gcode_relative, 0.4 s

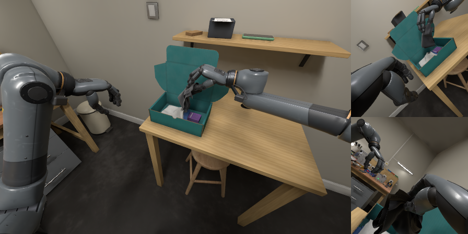R 615 -64 990, 29 67 -69, 26 64 73, 0, tips 16 36 125, 24 52 125, 6 51 126, -13 48 121. L 508 230 967, 17 -12 -98, -81 55 -21, 31, tips 17 -23 123, 26 -71 125, 6 -71 125, -15 -71 121. Base. Head 0 42. Camera 134 0 1254, 74 0 -67, 0 -100 0

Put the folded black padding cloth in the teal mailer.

T1 G91 G1 X16.9 Y30.4 Z-9.6 A1.4 B-0.8 C1.0 S0.0
T2 G91 G1 X0.2 Y-1.0 Z-0.2 A0.0 B0.0 C0.0 S31.4
